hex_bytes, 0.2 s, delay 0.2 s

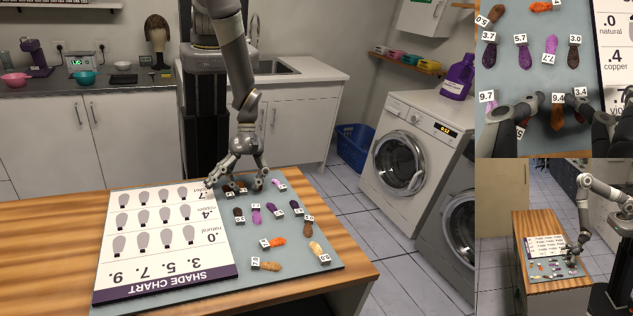R 51 576 750, 3 90 -43, -98 -5 -17, 36, tips 0 -29 175, 30 124 157, 0 30 178, -30 124 157. Base. Camera 617, 2 53 85, 100 -4 0

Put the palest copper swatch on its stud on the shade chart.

7E384882B87280B71BC8E800800800800800800800800800800800800800800800
